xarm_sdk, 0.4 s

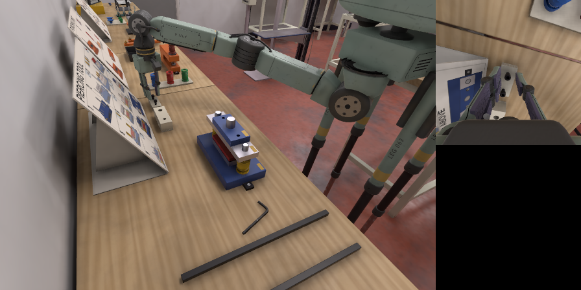R 747 -453 48, 0 -1 -100, -97 -25 0, 29. Base. Camera 870 406 477, -33 -69 -64, -91 41 3
arm.set_servo_cartesian([747.1, -453.0, 48.5, -180.0, -0.4, -75.6])
arm.set_gripper_position(204)
base.move(0.0, 0.0, 0.0)

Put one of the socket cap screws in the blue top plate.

arm.set_servo_cartesian([747.2, -452.8, 48.5, -180.0, -0.4, -75.6])
arm.set_gripper_position(0)
base.move(0.1, 0.1, 0.0)
